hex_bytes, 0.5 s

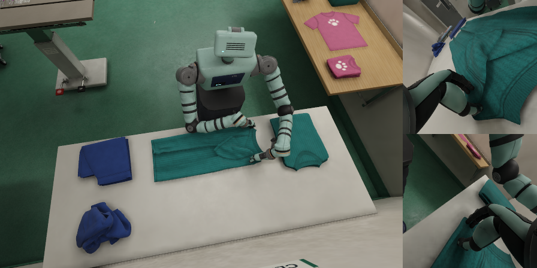R 301 1132 508, 0 100 1, 98 0 18, 33, tips 12 16 104, 18 62 105, 3 62 105. L 333 1132 287, -1 100 -1, 97 1 23, 33, tips 13 -16 105, 18 -61 105, 4 -62 105. Base. Camera 1147, 0 93 37, 100 0 0

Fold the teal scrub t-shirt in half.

8027DE805800800800E187F88378007FC7C07FD8007997FF8067DD7FD7FD7FC80DD1F8017958017FB8898077FF8557FB800800800
